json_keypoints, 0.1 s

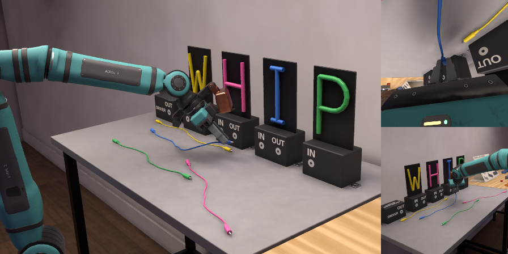R 646 -103 68, 57 -29 -77, 45 90 0, 10. Camera 108 -1462 579, 29 91 -30, 94 -32 -6
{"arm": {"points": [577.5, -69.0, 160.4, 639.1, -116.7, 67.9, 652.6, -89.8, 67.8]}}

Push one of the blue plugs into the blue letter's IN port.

{"arm": {"points": [577.3, -111.4, 160.8, 649.6, -139.3, 68.6, 654.3, -119.8, 68.6]}}
